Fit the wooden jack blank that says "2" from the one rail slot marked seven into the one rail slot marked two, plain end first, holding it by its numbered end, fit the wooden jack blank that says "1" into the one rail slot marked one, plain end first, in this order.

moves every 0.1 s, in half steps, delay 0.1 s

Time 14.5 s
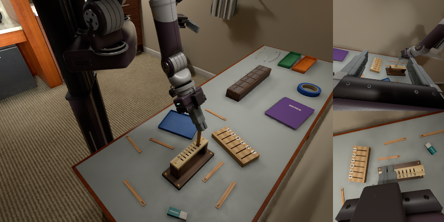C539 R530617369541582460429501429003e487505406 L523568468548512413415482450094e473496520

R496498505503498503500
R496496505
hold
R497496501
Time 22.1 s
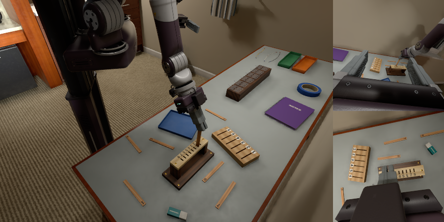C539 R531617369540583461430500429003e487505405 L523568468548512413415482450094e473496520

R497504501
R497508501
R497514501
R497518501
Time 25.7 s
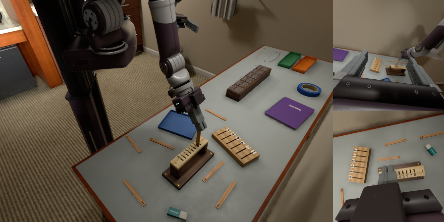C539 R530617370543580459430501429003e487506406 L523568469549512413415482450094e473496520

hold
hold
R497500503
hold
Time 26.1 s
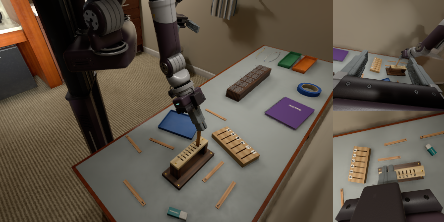C539 R530617369542581459430501429003e487505406 L523568468548512413415482450094e473496520

hold
R497498503
R496496505502500501500
hold
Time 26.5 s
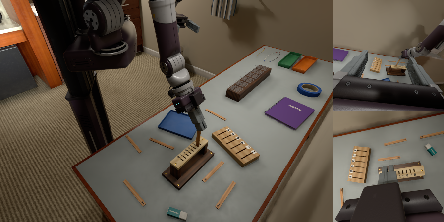C539 R530617370542581459430501429003e486505406 L523568468548512413415482450094e473496520

R497496503
hold
hold
R498496499
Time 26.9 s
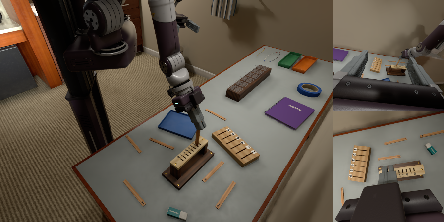C539 R530617370542581459430501429003e486505406 L523568468548512413415482450094e473496520

R499494497
hold
hold
hold
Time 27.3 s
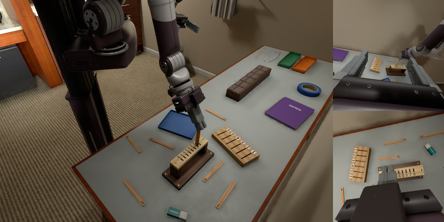C539 R530617370542581459430501429003e486504406 L523568468548512413415482450094e473496520

R497500501
R498502499
R498502499
R500502500
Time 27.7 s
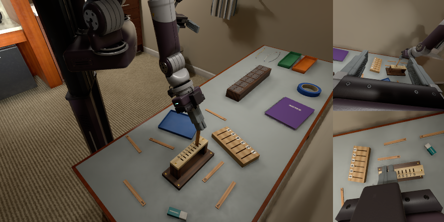C539 R530617369542581459430501429003e486505406 L523568468548512413415482450094e473496520

R500504500
R497506501
R497510501500500500500
R497514501
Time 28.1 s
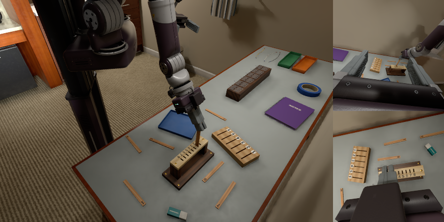C539 R530617369542581459430501429003e486505405 L523568469548512413415482450094e473496520

R497520501
R497524501
R500500500
R497500501
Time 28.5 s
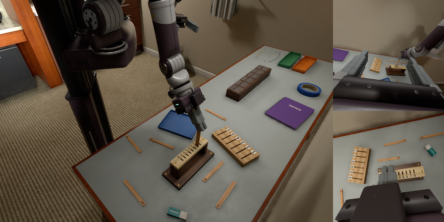C539 R530617369543580458430501429003e487506405 L523568469549512413415482450094e473496520

hold
hold
hold
R497500503
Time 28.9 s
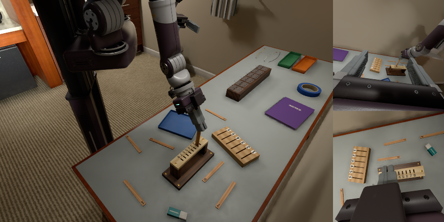C539 R530617369542581459430501429003e486505405 L523568468548512413415482450094e473496520

R496500505
R496498505
R496496505
R497494503
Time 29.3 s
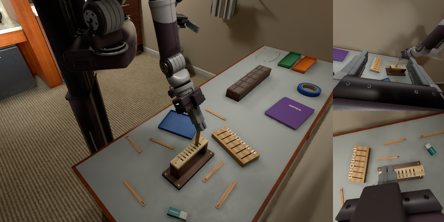C539 R530617370542581460430501429003e486505405 L523568468548512413415482450094e473496520

hold
R497498501
hold
hold
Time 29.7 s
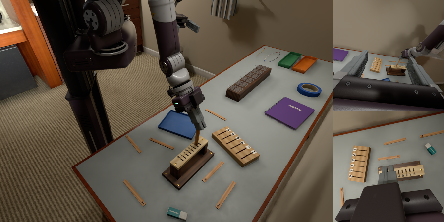C539 R529617370542581459430501429003e486505406 L523568468548512413415482450094e473496520

R499494502498500499500
R500494500497500497500
R500496500495500496500
R497496501495500496500
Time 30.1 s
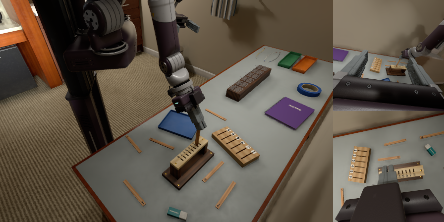C539 R530617370543580458430501429003e486505406 L523568468548512413415482450094e473496520

hold
R499498502
hold
hold
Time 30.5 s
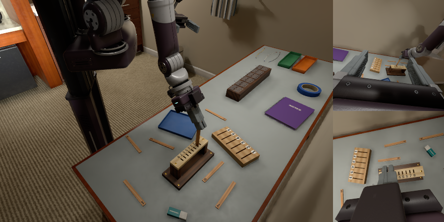C539 R530616370544579457430500429003e486505406 L523568468548512413415482450094e473496520

hold
R498500499
R498504499
R498504499
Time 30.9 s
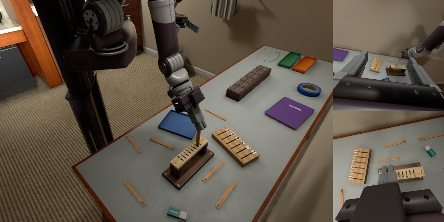C539 R530617369544579457430500429003e486506406 L523568468548512413415482450094e473496520

R497502501
R497504501
R499506502
R499508502
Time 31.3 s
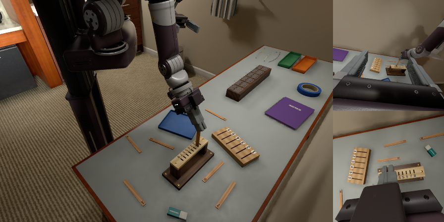C539 R530618369544579457430500429003e487507405 L523568468548512413415482450094e473496520

R497508501
R497510501
R497508501
R497504501
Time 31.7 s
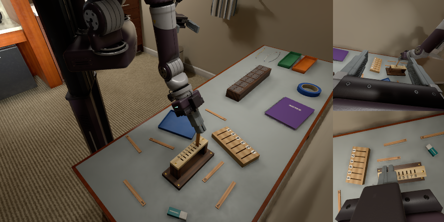C539 R530621369544579457430500429003e488509405 L523568468548512413415482450094e473496520

hold
hold
hold
R499510502
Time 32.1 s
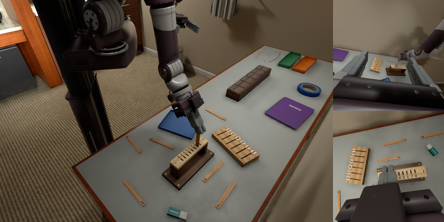C539 R530621369544579457430500429003e488509405 L523568468548512413415482450094e473496520

R499522502
R497530501
R497532501
R497532501
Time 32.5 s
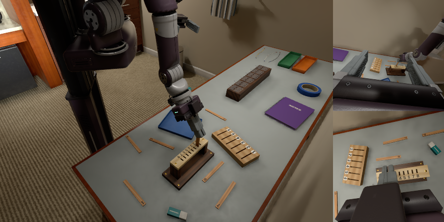C539 R530627369544579457430500429003e490513404 L523568468549512413415482450094e473496520

R497528501
R497522501
R497518503
R497514501
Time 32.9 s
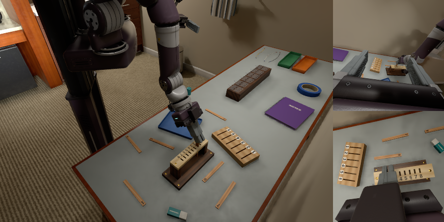C539 R530633369544579457430500429003e492519402 L523568468549512413415482450094e473496520

R497510501
R497504501
R497500501
hold
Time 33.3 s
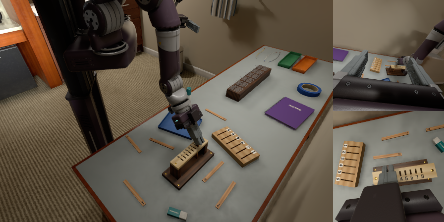C539 R530635369544579457430500429003e493522402 L524568468548512413415482450094e473496520

hold
R497498501500500500529
hold
hold
